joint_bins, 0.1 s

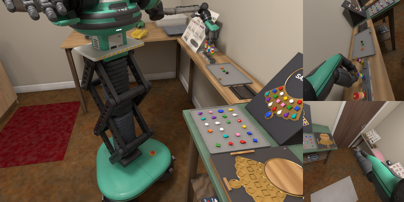R joints 66 111 -33 127 103 -76 25, 342 -377 1263, 0 0 -100, 100 0 0, 30, tips 55 104 74, 27 143 97, 5 153 102, -18 145 97, -40 123 85. L joints -47 39 70 75 94 -78 -76, 109 688 918, 1 1 -100, -98 20 -1, 5, tips 16 -35 124, 21 -57 127, 4 -53 125, -12 -49 121, -28 -51 110. Torso joints 353. Base. Camera 799 -507 1334, -62 57 -55, 70 72 -4

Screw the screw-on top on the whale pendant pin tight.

128 128 128 128 128 128 128 78 128 128 128 128 128 128 128 128 128 128 128 128 128 128 128 130 134 126 119 131 120 114 0 128 128 128 128 128 128 128 128 128 128 128 128 128 128 128 128 128 128 128
